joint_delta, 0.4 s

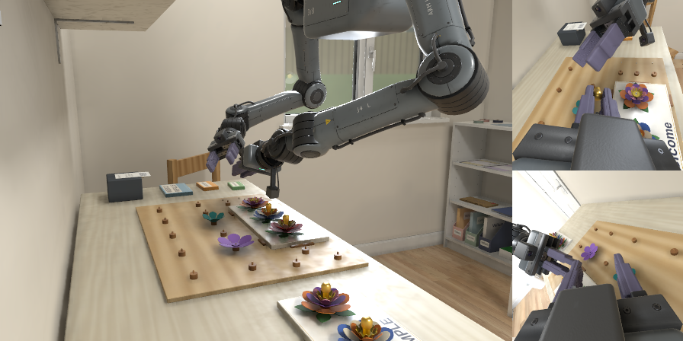R joints -22 18 -1 102 -55 0 24, 348 -96 170, 45 83 -32, 74 -55 -39, 52. L joints 7 39 -60 104 -18 -1 0, 315 -25 157, 25 -88 -41, -94 -12 -32, 15. Torso joints 715. Base. Camera 657 1015 381, -34 -92 -20, -94 35 -1

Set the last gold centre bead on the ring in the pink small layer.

R375424515648742254358519 L446403508556548151653485 B500500500
